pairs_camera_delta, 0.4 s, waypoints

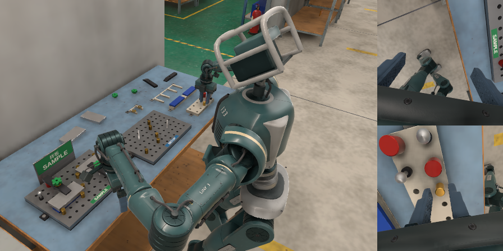R 89 -138 1690, -4 80 60, 86 33 -39, 28. L -221 214 944, -4 80 60, -46 -55 70, 110. Base. Camera 941, 5 -80 -60

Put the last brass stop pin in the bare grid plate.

R: position x=-1 y=+8 z=+7 rotation rx=+0.2 ry=+0.1 rz=-0.1 | L: position x=+0 y=+0 z=+0 rotation rx=+0.0 ry=+0.1 rz=+0.0 | base forward=+0 left=+0 turn_left=+0.0
